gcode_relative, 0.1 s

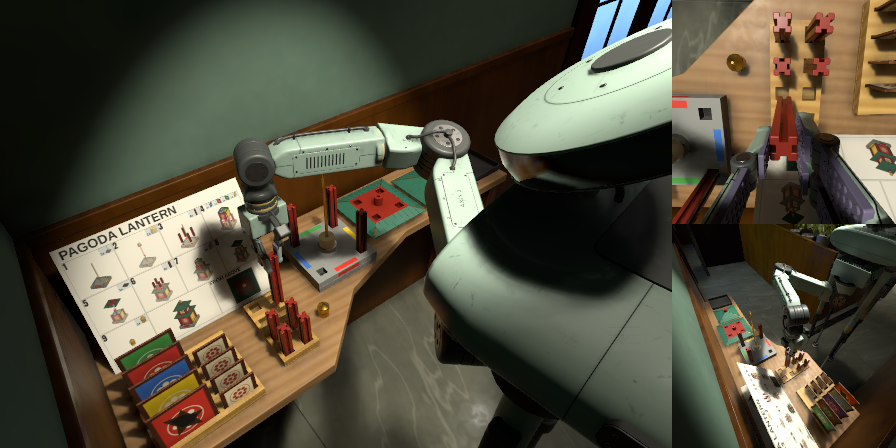R 671 68 197, 0 0 -100, 12 99 0, 21. Base. Camera 56 422 889, 56 -50 -66, -69 -73 -4

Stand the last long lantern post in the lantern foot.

G91 G1 X1.2 Y-23.2 Z3.2 A0.0 B0.0 C0.0 S10.3
